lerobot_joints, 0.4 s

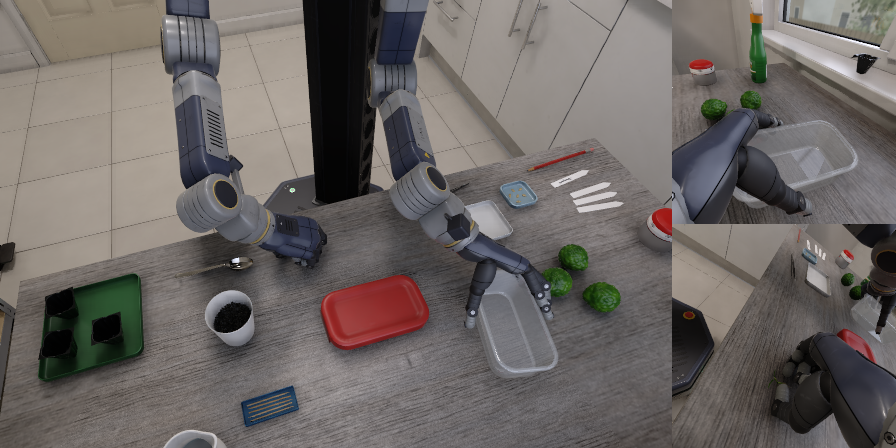R joints -33 55 -18 20 54 -79 -95, 410 175 -5, -7 -5 -100, -60 80 0, 4, tips 17 33 106, 18 60 108, 6 43 74, -10 40 66, -21 39 60. L joints -33 1 63 89 -52 -59 120, 389 535 42, 53 41 -74, 53 -84 -9, 96, tips 16 10 124, 21 -108 123, 4 -106 125, -13 -102 121, -28 -101 104. Torso joints 586. Camera 756 433 649, -53 -28 -80, -46 89 -1
{"right_j1.pos": -33.0, "right_j2.pos": 54.5, "right_j3.pos": -18.3, "right_j4.pos": 20.0, "right_j5.pos": 53.6, "right_j6.pos": -79.3, "right_j7.pos": -95.2, "right_grip.pos": 4, "right_thumb_x.pos": 17.1, "right_thumb_y.pos": 33.0, "right_thumb_z.pos": 106.1, "right_index_x.pos": 18.1, "right_index_y.pos": 59.8, "right_index_z.pos": 107.6, "right_middle_x.pos": 6.1, "right_middle_y.pos": 43.5, "right_middle_z.pos": 74.1, "right_ring_x.pos": -10.1, "right_ring_y.pos": 40.4, "right_ring_z.pos": 66.4, "right_little_x.pos": -21.4, "right_little_y.pos": 39.0, "right_little_z.pos": 59.8, "left_j1.pos": -33.0, "left_j2.pos": 1.3, "left_j3.pos": 63.4, "left_j4.pos": 89.4, "left_j5.pos": -52.4, "left_j6.pos": -58.8, "left_j7.pos": 119.8, "left_grip.pos": 100, "left_thumb_x.pos": 16.2, "left_thumb_y.pos": 9.7, "left_thumb_z.pos": 123.6, "left_index_x.pos": 21.5, "left_index_y.pos": -107.9, "left_index_z.pos": 123.4, "left_middle_x.pos": 4.0, "left_middle_y.pos": -105.5, "left_middle_z.pos": 124.8, "left_ring_x.pos": -12.5, "left_ring_y.pos": -102.2, "left_ring_z.pos": 121.2, "left_little_x.pos": -27.9, "left_little_y.pos": -100.6, "left_little_z.pos": 104.1, "t1.pos": 585.6}

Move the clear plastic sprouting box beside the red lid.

{"right_j1.pos": -32.9, "right_j2.pos": 54.5, "right_j3.pos": -18.4, "right_j4.pos": 19.8, "right_j5.pos": 53.4, "right_j6.pos": -79.2, "right_j7.pos": -95.4, "right_grip.pos": 0, "right_thumb_x.pos": 17.1, "right_thumb_y.pos": 37.4, "right_thumb_z.pos": 106.0, "right_index_x.pos": 18.5, "right_index_y.pos": 53.0, "right_index_z.pos": 107.4, "right_middle_x.pos": 6.0, "right_middle_y.pos": 43.6, "right_middle_z.pos": 73.8, "right_ring_x.pos": -10.1, "right_ring_y.pos": 40.4, "right_ring_z.pos": 66.0, "right_little_x.pos": -21.1, "right_little_y.pos": 39.4, "right_little_z.pos": 59.7, "left_j1.pos": -32.9, "left_j2.pos": 1.4, "left_j3.pos": 63.5, "left_j4.pos": 89.1, "left_j5.pos": -52.3, "left_j6.pos": -58.5, "left_j7.pos": 119.8, "left_grip.pos": 92, "left_thumb_x.pos": 15.3, "left_thumb_y.pos": 9.3, "left_thumb_z.pos": 123.7, "left_index_x.pos": 20.5, "left_index_y.pos": -103.8, "left_index_z.pos": 124.4, "left_middle_x.pos": 4.0, "left_middle_y.pos": -105.8, "left_middle_z.pos": 124.8, "left_ring_x.pos": -12.6, "left_ring_y.pos": -102.0, "left_ring_z.pos": 121.2, "left_little_x.pos": -28.0, "left_little_y.pos": -100.6, "left_little_z.pos": 104.1, "t1.pos": 585.3}
